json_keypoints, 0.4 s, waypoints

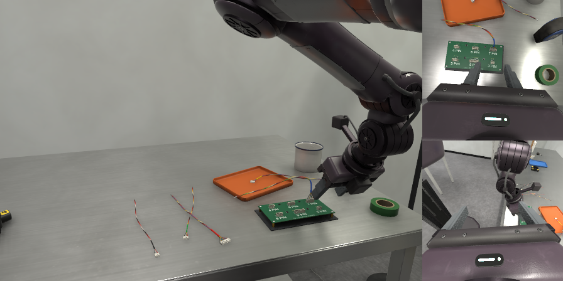R 406 -113 272, -25 88 -40, 93 33 15, 110. L 537 57 76, 61 5 -79, 8 -100 0, 50. Camera -41 435 393, 94 -18 -29, -19 -98 0
{"right": {"points": [435.5, -218.6, 320.7, 345.5, -134.2, 262.5, 466.7, -91.5, 282.1]}, "left": {"points": [463.7, 51.5, 171.0, 539.8, 22.3, 76.1, 534.1, 92.0, 75.9]}}

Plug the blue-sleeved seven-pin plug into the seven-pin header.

{"right": {"points": [435.8, -218.6, 320.7, 345.9, -134.2, 262.3, 467.1, -91.6, 282.0]}, "left": {"points": [426.1, 47.6, 183.8, 502.1, 18.8, 88.8, 496.3, 88.5, 88.8]}}
